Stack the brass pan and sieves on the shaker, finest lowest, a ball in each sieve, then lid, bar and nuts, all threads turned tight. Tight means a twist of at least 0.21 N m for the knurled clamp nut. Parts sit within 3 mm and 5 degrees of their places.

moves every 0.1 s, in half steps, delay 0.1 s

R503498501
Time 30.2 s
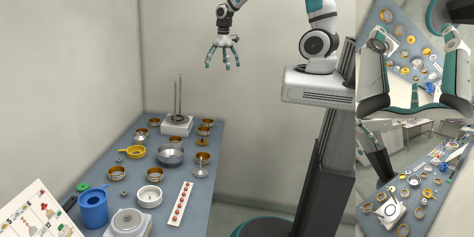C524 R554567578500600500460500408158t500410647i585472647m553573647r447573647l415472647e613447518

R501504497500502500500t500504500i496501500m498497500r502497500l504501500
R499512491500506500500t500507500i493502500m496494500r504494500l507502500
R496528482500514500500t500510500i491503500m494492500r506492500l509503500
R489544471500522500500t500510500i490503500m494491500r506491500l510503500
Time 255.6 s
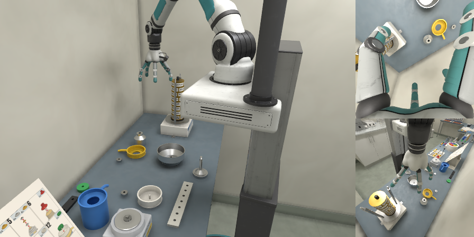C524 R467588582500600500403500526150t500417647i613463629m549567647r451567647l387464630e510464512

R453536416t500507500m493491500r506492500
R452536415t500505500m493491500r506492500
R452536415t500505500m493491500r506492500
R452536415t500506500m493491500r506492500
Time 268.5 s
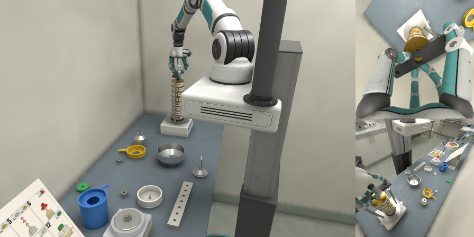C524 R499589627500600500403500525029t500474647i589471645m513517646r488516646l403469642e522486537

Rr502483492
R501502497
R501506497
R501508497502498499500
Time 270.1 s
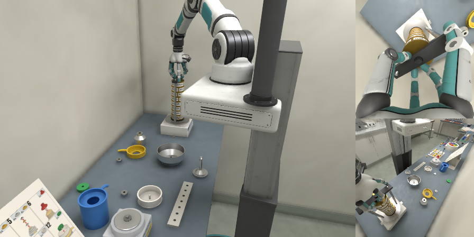C524 R498597627500600500403500524029t500474647i589471645m513516646r488516646l403469642e521489538

R501506497
R502504496
R502502496
hold
hold
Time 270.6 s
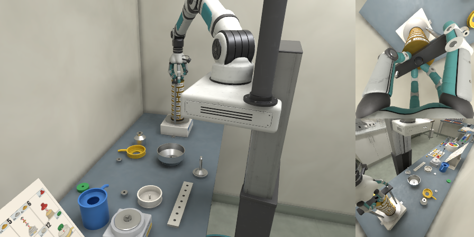C524 R498598627500600501403500524029t500474647i589471645m513516646r488516646l403469642e521490539

Rt500510496m500494498r502492497
Rt500501500m499500500r500499500
Rt500499500m500501500r499500500
R502500496m501501500r499500500
R502490496t500499500r499500500
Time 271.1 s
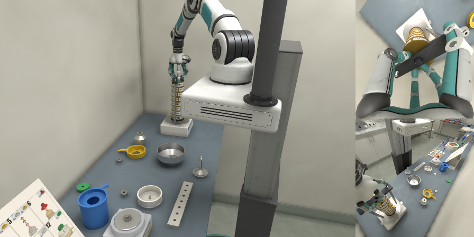C524 R498598627500600501403500524031t500473647i589471645m513518646r488518646l403469642e521490539

R502478496m502501500r499501500
R502456496500502500500t500496499i502500499m504504499r496504499l499500499
R501442497t500492499i511496494m506508500r493509500l492497494
R501448497t500494499i516495491r494508500l490497493
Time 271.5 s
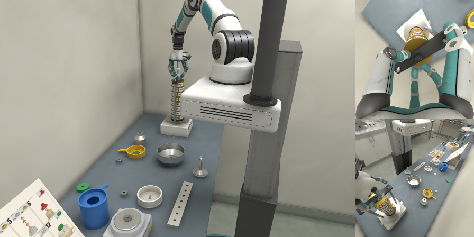C524 R499590627500600500403500525040t500468647i592470644m516521646r485521646l402469641e522486537

R501466497t500498500l489496492
R502484496i512496491l490497492
Ri509497493m500501500
Rt500501500i507498494l495498496
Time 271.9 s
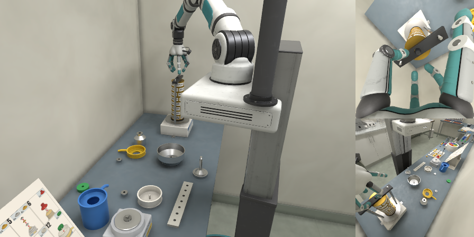C524 R499586627500600500403500525050t500466647i606465635m520526647r481526646l391465633e522484536

Ri505499496
Rm500501500
R501496497t500492503i497501502m505507503r495507503l503501502
Rt500474505i488504509m516522505r485522505l511504508
Rt500455503i479506514m526536503r474536503l520506513
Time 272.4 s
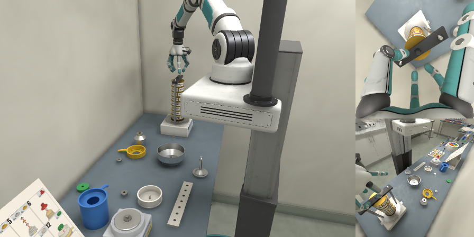C524 R499586627500600500403500525057t500463648i611464631m521530648r478529648l391465633e522484536

Rt500455498i478507513m528539497r472539498l520507511
Rt500469496i483505510m521528495r479529496l514504507
Rt500482495i490503505r489516495l507502502
hold
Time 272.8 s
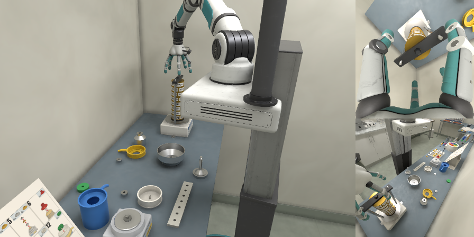C524 R499586627500600500403500525149t500417649i590471645m548567649r451567649l413472647e522484536

hold
Rt500499500
R499498494t500507500i498501500m499499500r501498500l502501500
R493498485500498500500t500511500i494502500m497496500r503495500l505502500
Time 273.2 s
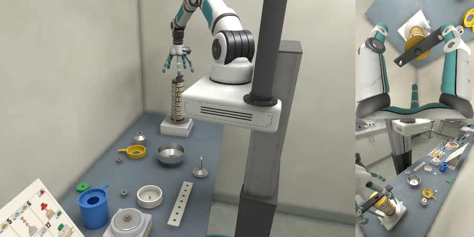C524 R499586627500600500403500525158t500409646i586472647m553572647r447573646l415472647e522484536

R485498472500496500500t500512500i492503500m495493500r505492500l508503500
R469500451500492500500t500510500i490503500m494492500r506491500l510503500
R457504430500488500500t500507500i490503500m494492500r506491500l510503500
R450510413500484500500t500506500i490503500m494492500r506491500l510503500
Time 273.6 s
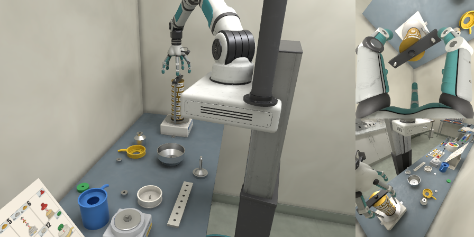C524 R493587620500600500402500521141t500423647i575476647m547564647r454564647l425475647e520478531

R450514404500484500500t500504500i490503500m494492500r507491500l509503500
R453520402500484500500t500504500i490503500m494492500r507491500l510503500
R458524402498484501500t500505500i490503500m494492500r507491500l510503500
R460530402498482501500t500507500i490504500m494492500r507490500l510503500
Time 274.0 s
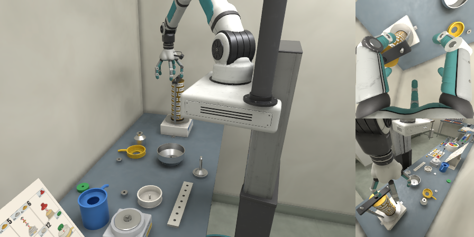C524 R484590603500600501401500510123t500428647i565479647m541556647r460555647l434479647e516471523

R462532401500484500500t500508500i489504500m494492500r507490500l510503500
R465536402500484500500t500508500i489504500m493491500r507490500l510503500
R469538401498484501500t500508500i489503500m493491500r507491500l511504500
R472540402498484501500t500508500i489503500m493491500r507490500l511504500
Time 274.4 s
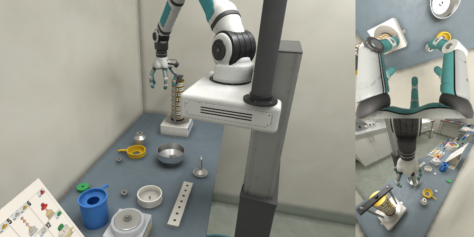C524 R475597582500600501400500498100t500437647i553483647m534547647r468544647l446482647e512466515

R472542402500484500500t500508500i489504500m493491500r507490500l511504500
R470542403500484500500t500509500i488504500m493490500r507490500l511504500
R471542405498484501500t500510500i488504500m493490500r506492500l512504500
R473542404498484501500t500511500i494502500r503496500l506502500
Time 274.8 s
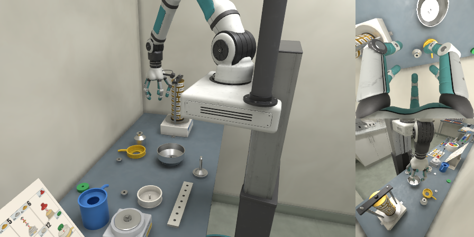C524 R468608558500600501401500484073t500448647i539487647m525535647r477531647l460487647e504464508

R473542404498484501500t500512500i495502500m496495500r502497500l506502500
R473542404500484500500t500512500m497496500l504501500
R473542404500484500500t500502499i496501499m497496499r502497499l505502499
R473542404498484501500t500506498i489503496m493490496r507491497l511504496
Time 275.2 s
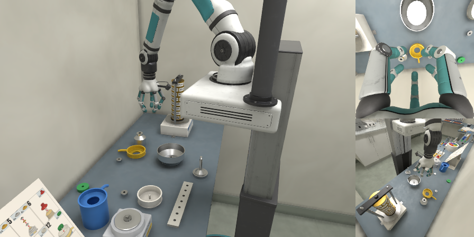C524 R462616540500600500403501474057t500461647i533489647m521529647r480528647l466489647e498465504

R473544404498484501500t500503500i499500500m500499500r501500500l501500500
R473544404498484501500t500504500i496501499m498497499r502497499l504501499
R473542404498484501500t500509497i491503496m495493496r505493496l509503496
R471542405500484500500t500501501i503499501m502503501r498503501l497499501
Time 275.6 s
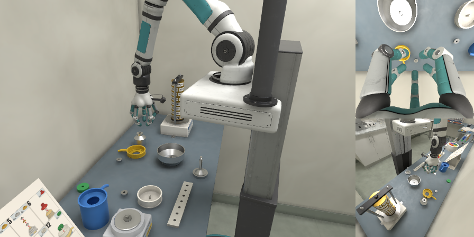C524 R456626519501600500407501462047t500466646i528491646m518524646r483524646l471491646e488469498

R473542404500484500500t500500501
R473542404498482501500m505507503
R472542406499484503500
R473544408499484503500l498499500
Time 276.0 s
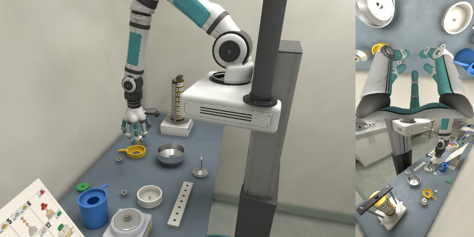C524 R448637496501600500414501450049t500467647i530490647m519526647r481526646l469490647e474477484

R474548410498484501500i501500500
R476556416498486501500
R477564422498488501500
R480572430498488501500
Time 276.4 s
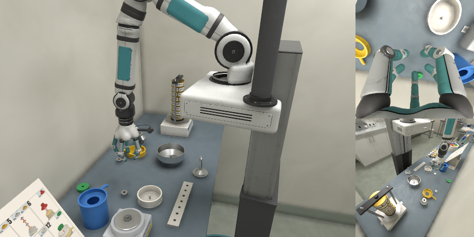C524 R442649477500600500420500440050t500467647i531490647m520527647r481527647l468490647e464488472

R485580441498490501500
R492582460498492501500
R496572479
R499550491
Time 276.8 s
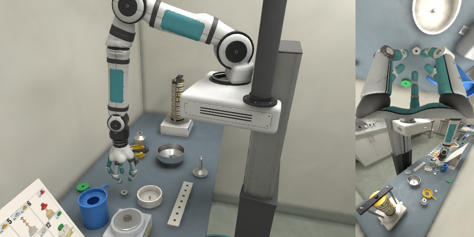C524 R439664466500600500424500435050t500467647i531490647m520527647r481527647l468490647e458501466

R502530499
R503512501
hold
hold
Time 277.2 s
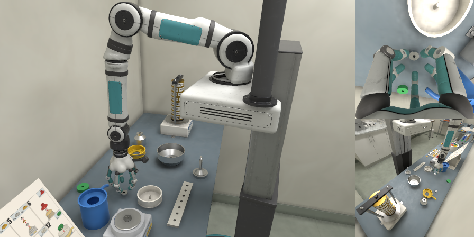C524 R439672465500600500424500435050t500467647i531490647m520527647r481527647l468490647e455509465

hold
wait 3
R503498505
hold
R502498503
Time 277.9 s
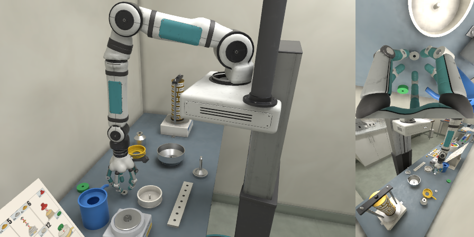C524 R439672465500600499424500435050t500467647i531490647m520527647r481527647l468490647e455509465

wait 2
R503500501t500501500r500499500
R503508501t500504500i496501500m497497500r502497500l504501500
R501518502503500501500t500505500i495501500m497496500r503496500l505502500
R500534500t500505500m497496500r503496500
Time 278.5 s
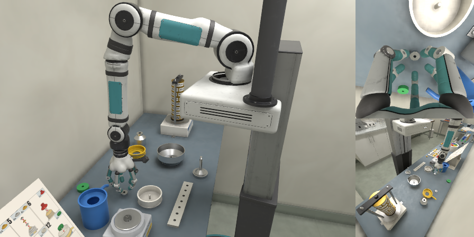C524 R439673465500600500424500435049t500468647i531490647m519527647r481526647l468490647e455510465

R500544500t500505500i495502500m497496500r503496500l505502500
R500540500500498500500t500505500i495502500m497496500r503496500l505502500
R500526500t500505500i495502500m497496500r503496500l505502500
Rt500505500i495502500m497495500r503496500l505502500
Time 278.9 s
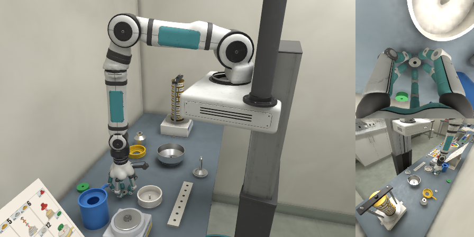C524 R438681465500600501424501435037t500475647i525492647m516522647r484522647l474492647e453518465

R503500501t500505500i495502500m497495500r503496500l505501500
Rt500505500i495502500m497495500r503496500l505501500
Rt500501500i497501500m498497500r503495500l506501500
Ri499500499m499499499r500499499l506502499
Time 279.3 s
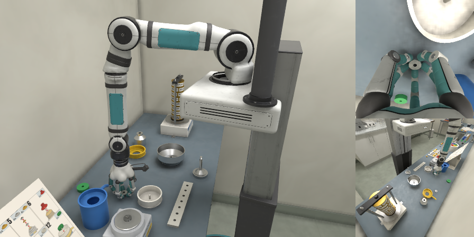C524 R438683465500600501425500434027t500479648i521494648m513518648r487518648l480493647e453519464

Rt500505498i493502497m496494497r504495497l505502497
Rt500510496i488504494m493490494r507491494l509504494
Rm492490494
Rt500508496l509503495
R503488501
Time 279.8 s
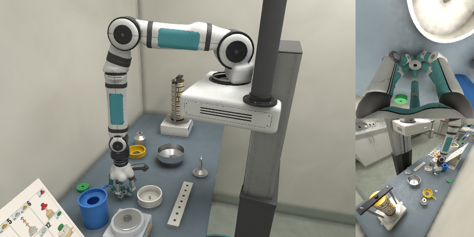C524 R438683465500600501425500434025t500481647i520494647m513517647r488517647l481494647e453519464

R504472502i489502494m493490494
R503446505498500501500
R504422510
R507404519500496500500t500509496i488503494m492489494r508490494l511503495
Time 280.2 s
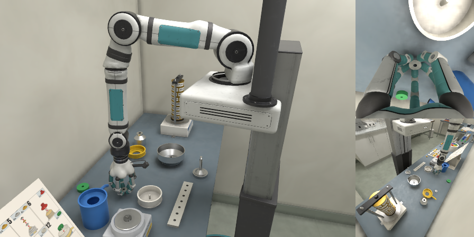C524 R439675466500600500425500434025t500481647i520494647m512517647r488517647l481494647e455509466

R514398529500494500500t500510495i487504494m491488493r509489493l512503494
R519400542500492500500i485504493m491487492r510488492l513504493
R522406555499490498500
R526414564501488497500
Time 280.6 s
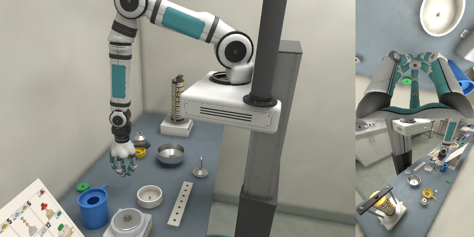C524 R441656471499600500427500431025t500481647i520494647m512517647r488517647l482494647e461493470

R528422572502486499500i485504492
R534432580500484500500
R535440587500484500500
R536446591502484499500
